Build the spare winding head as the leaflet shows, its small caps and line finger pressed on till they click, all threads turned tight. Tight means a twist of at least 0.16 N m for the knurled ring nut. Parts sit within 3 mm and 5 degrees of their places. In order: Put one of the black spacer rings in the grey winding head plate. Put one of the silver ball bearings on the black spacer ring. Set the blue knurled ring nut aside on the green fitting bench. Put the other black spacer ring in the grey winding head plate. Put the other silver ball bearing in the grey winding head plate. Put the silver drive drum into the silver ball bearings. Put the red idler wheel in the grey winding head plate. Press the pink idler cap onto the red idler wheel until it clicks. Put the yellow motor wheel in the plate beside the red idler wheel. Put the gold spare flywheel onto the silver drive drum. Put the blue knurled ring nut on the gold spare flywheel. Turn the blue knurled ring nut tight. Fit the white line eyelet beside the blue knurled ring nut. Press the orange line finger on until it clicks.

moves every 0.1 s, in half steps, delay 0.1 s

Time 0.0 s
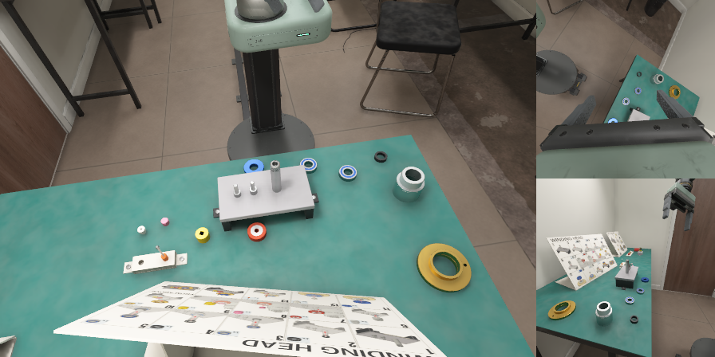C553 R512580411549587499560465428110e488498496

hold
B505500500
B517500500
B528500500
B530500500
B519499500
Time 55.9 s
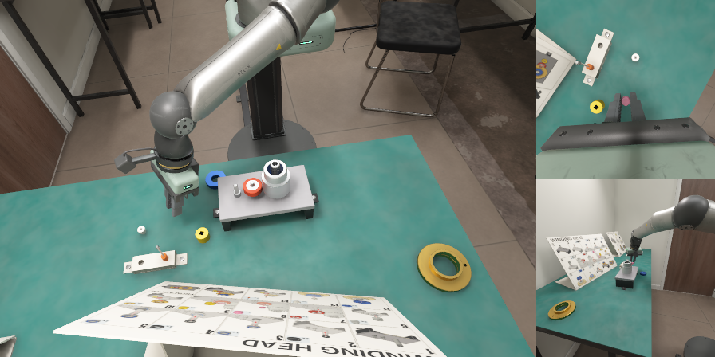C553 R449647347475595481441501581015e526571420

R587450515502510501500
R590450517502510501500
R590452517502510499500
R590456517500510500500
R587470515500510500500
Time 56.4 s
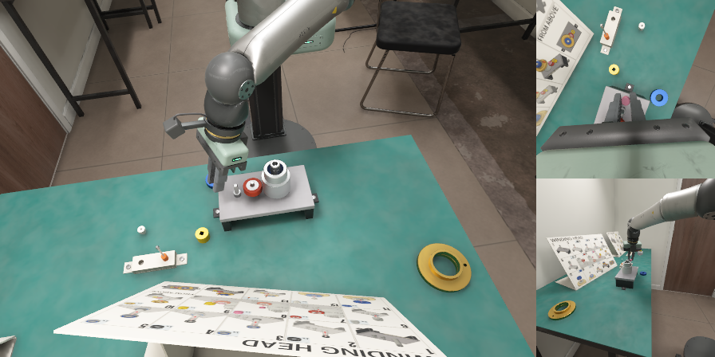C553 R476632352473595484450500587015e544565432

R583488514502508499500
R550508509
R519522503500502500500
R504520501
hold
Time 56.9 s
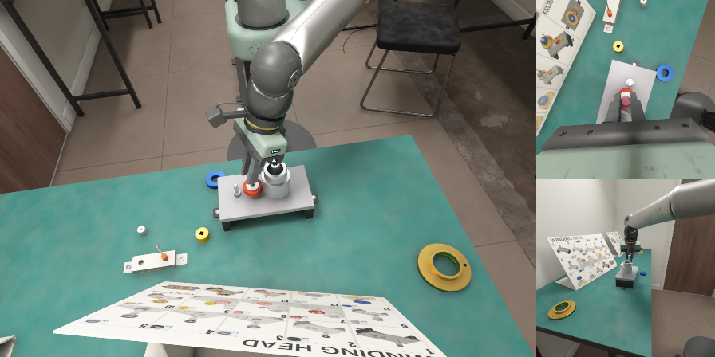C553 R485635354472595486453500588015e551566437

hold
hold
R499506498
R497510497
R498512499e501514496
R500512500
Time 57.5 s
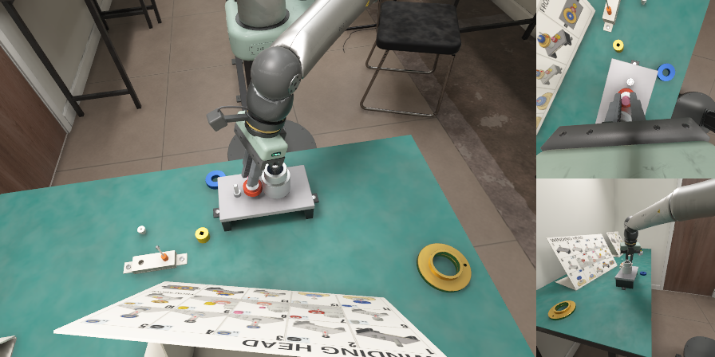C553 R485636353473595486453500588015e551568436

R502512499
R500510500
R499512498
R500512500
R500512500
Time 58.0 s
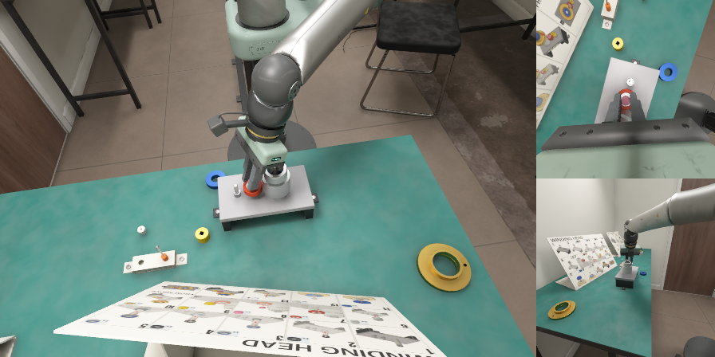C553 R485639353472595485453500588015e551569436

R500514500
R499514498
hold
R499510498
R499506498
R499502498
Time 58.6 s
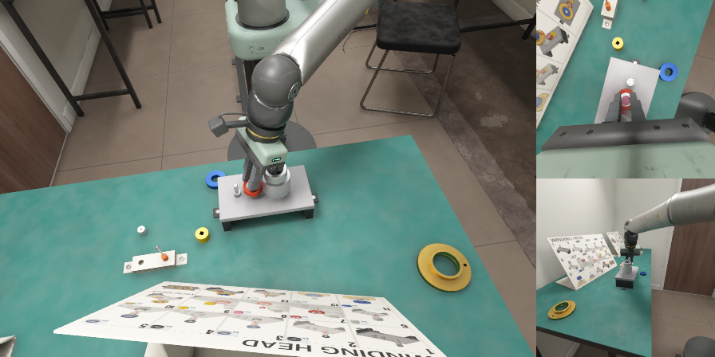C553 R485639353473595485453500588015e551569436

R499498498
R499496498
hold
hold
R499496498500500500527
R498496499
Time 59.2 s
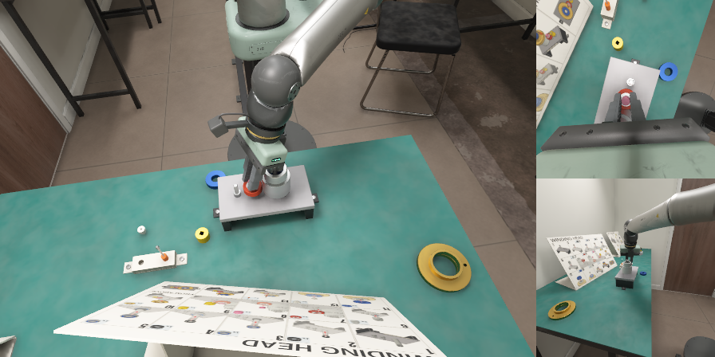C553 R485639353473595486453500588015e551569436

R490482494498498501500
R478466489499492502500
R451458474495468505500
R425472461492442508500
R432494465492432508500
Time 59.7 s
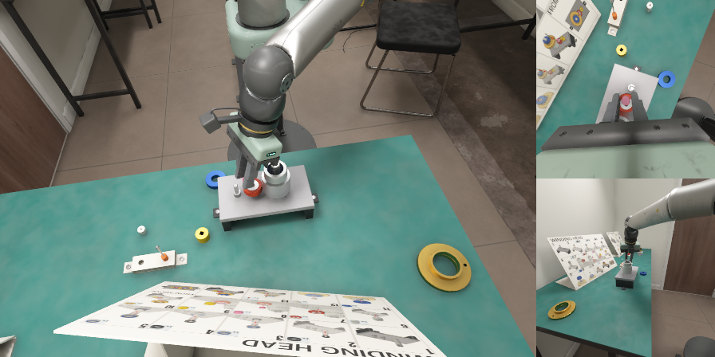C553 R476633349475594478433500575042e544563433

R441500468490430507500e447460481
R446508469489432505500
R450514470489434505500
R457524472488434503500
R464536475490434501500
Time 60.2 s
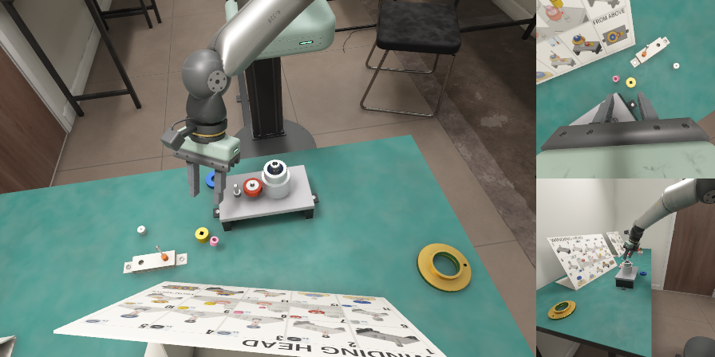C553 R463636341489591459403500526042e526553426

R476548480490436501500
R487554485489442499500e434522471
R495548491491458498500
R499536496496474499500
R503516497
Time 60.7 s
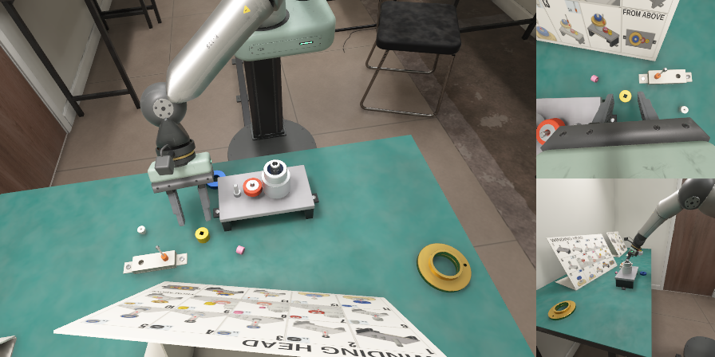C553 R458648337512587452403500476042e510557419

hold
hold
hold
R501514498500498500500
R503528495
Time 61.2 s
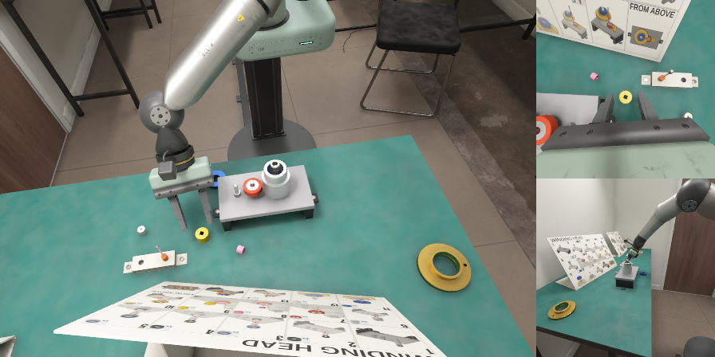C553 R458652336514587452404500473042e509558419

R502536493
R504534493
R502526493
R501516496
hold
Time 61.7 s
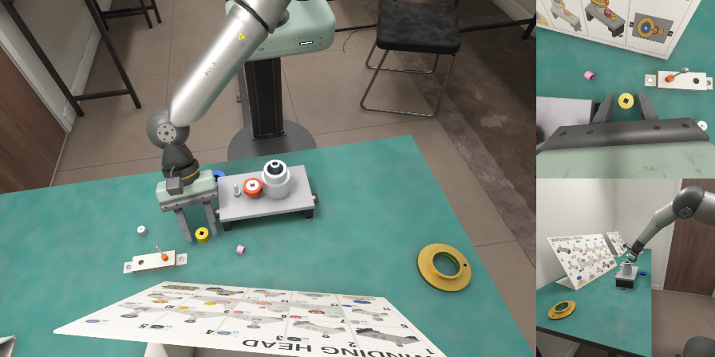C553 R459659334514587452404500473042e508563417

R500502500
hold
hold
R500500500500498500460
R500500500500498500460
R500500500500500500463
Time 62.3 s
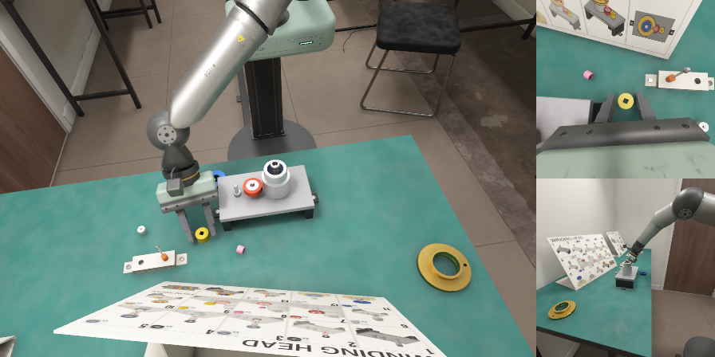C553 R459659335514587452404500472027e508563417

hold
R500490500
R500474500
R502452501500514500500
R504432507500538500500
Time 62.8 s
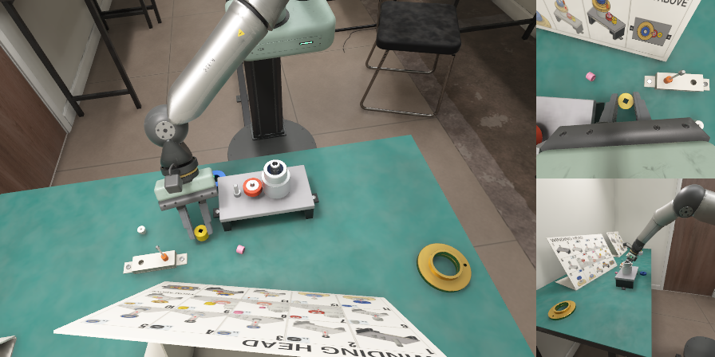C553 R459653335512587451403500476026e510560418

R512424513500554500500
R517428518500560500500e582466542
R525440522501560502500
R531448529501562502500
R536456534500562500500
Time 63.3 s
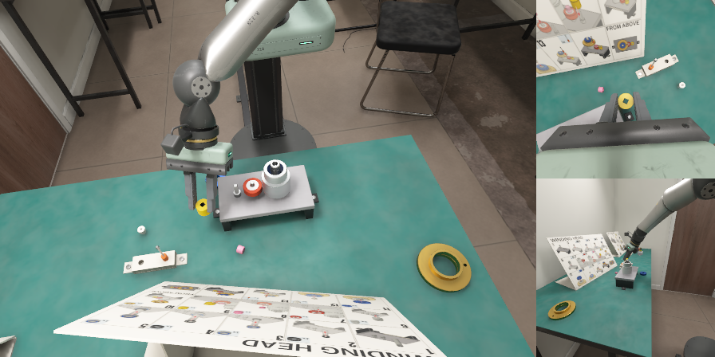C553 R465634341482586453407500536026e531551430

R542464540502562499500
R545478543502560501500e592548541
R545494543501556502500e587564538
R537512535501546502500e561560525
R518524520502530501500
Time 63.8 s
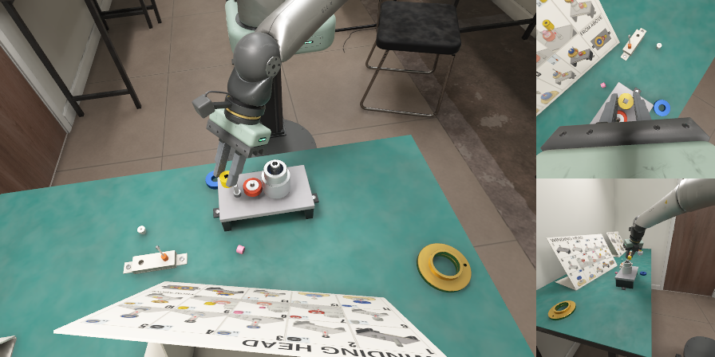C553 R476630351463586466433500575026e553562440

R504524505502514499500
R500514500500506500500
hold
R502500499
hold
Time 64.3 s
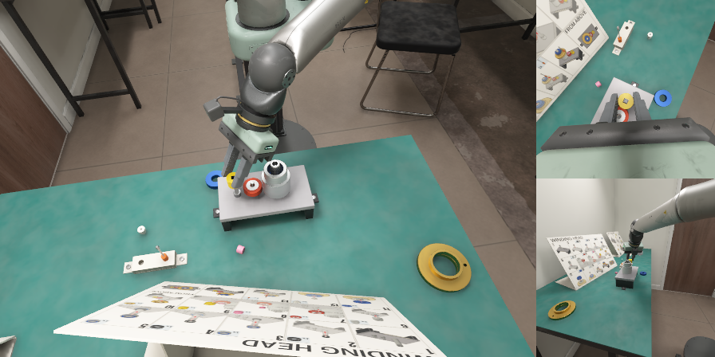C553 R476634352460586469439500579026e554566440

R502502499499498498500
R500508500
R500514500499500498500
R499514498
R499516498
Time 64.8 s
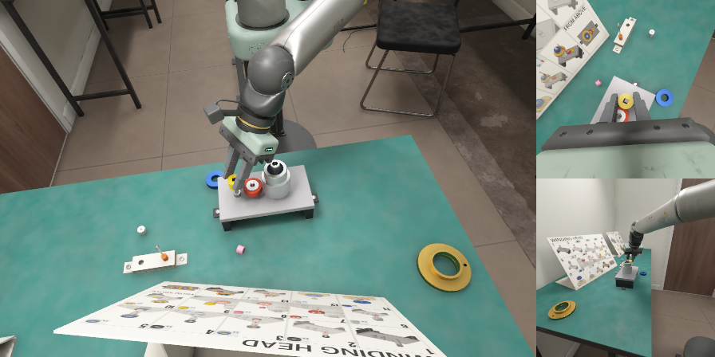C553 R477636352461587469439501579026e554566439

R500524500
R500526500
R500520500
R500512500
hold
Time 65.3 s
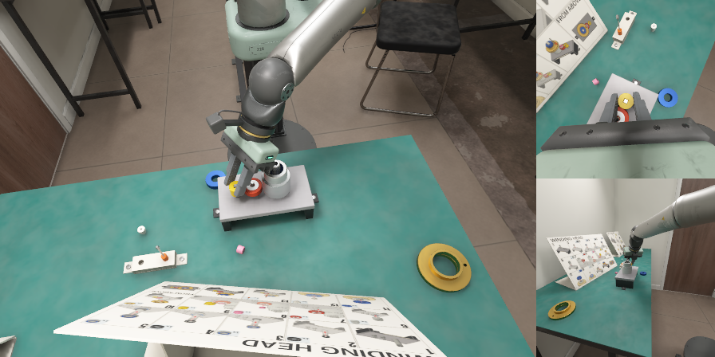C553 R477641352461587469438501579026e554568439

hold
R500490500
R498474499500498500500
R489456491500496500500
R476452480501488502500
R456474460497466503500
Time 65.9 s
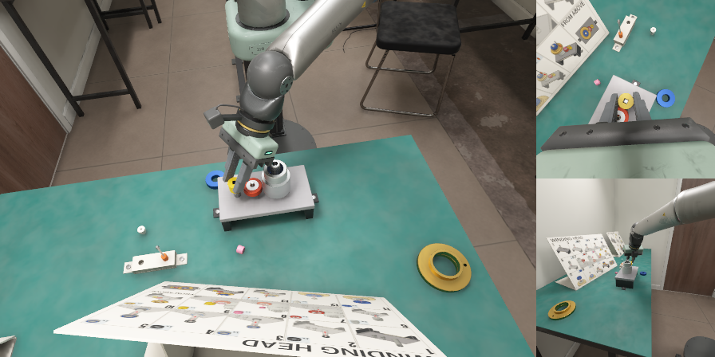C553 R474633350463587468435500576026e551564438

R450512456498442501500e425450463
R453530457500434500500
R458534462500432500500
R464538466498430501500
R469546471498430499500e401494457
